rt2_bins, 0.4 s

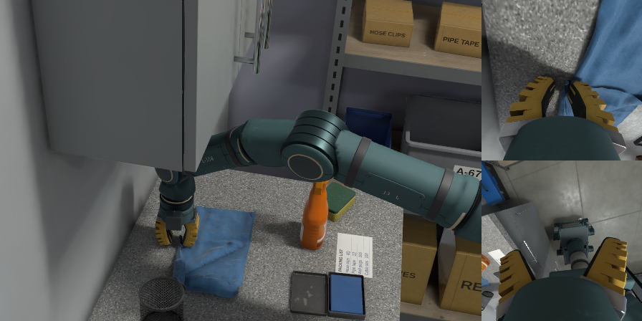R 459 75 248, 0 0 -100, 0 -100 0, 87. L 163 817 18, 0 -1 -100, 25 -97 1, 22. Camera -905 384 1058, 78 22 -59, 31 -95 5

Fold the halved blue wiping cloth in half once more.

0 128 128 128 128 128 128 1 128 123 128 129 127 135 216
